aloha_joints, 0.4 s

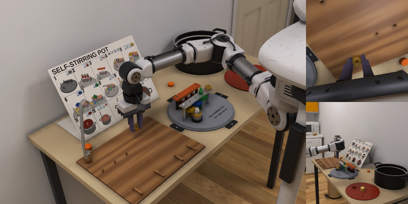R joints 19 102 -89 102 101 -89 88, 664 276 71, 0 1 -100, 8 100 1, 23. Torso joints 540. Base. Camera -193 831 835, 67 -50 -54, -63 -78 -6
[0.324, 1.773, -1.545, 1.772, 1.771, -1.548, 1.528, 0.21, 0.540, 0.000, 0.000, 0.000]

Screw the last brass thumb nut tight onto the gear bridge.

[0.579, 1.778, -1.443, 1.958, 1.809, -1.606, 1.158, 0.13, 0.539, 0.000, 0.000, 0.000]
